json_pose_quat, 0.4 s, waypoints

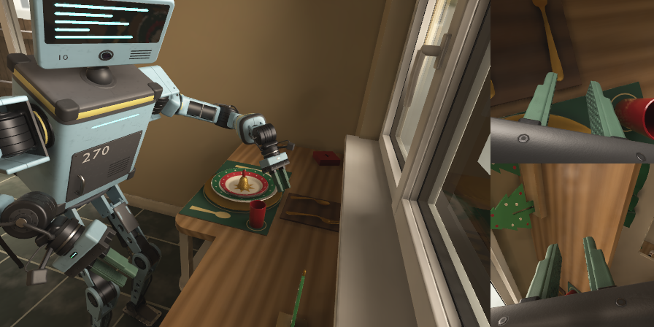R 523 -294 188, 61 37 -70, -60 -37 -71, 26. L 604 340 115, 55 -17 -82, -22 -97 5, 34. Base. Camera 933 -564 670, -43 79 -44, 86 50 5
{"right": {"position": [0.523, -0.294, 0.188], "rotation": [0.337, -0.805, 0.450, -0.188], "gripper": 0.026}, "left": {"position": [0.604, 0.340, 0.115], "rotation": [0.059, 0.948, -0.098, 0.296], "gripper": 0.034}, "base": [0.000, 0.000, 0.000]}

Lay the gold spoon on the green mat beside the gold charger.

{"left": {"position": [0.673, 0.470, 0.088], "rotation": [-0.019, 0.980, 0.098, 0.173], "gripper": 0.029}}
